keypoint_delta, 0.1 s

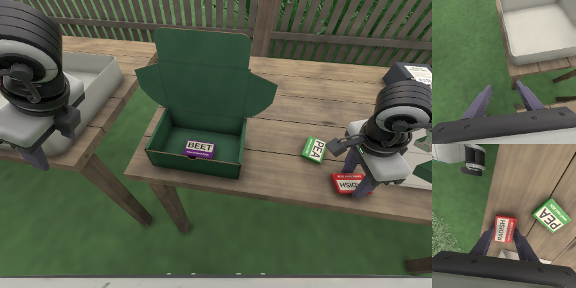R 352 440 214, 28 96 0, 0 0 100, 54. L -336 315 230, -51 85 10, 18 0 98, 71. Base. Head 0 53. Camera 1261, 0 79 61, 100 0 0

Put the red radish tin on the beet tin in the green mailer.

R487453504499500510500500490 L500500500500500500501500500 B500500500 E499500
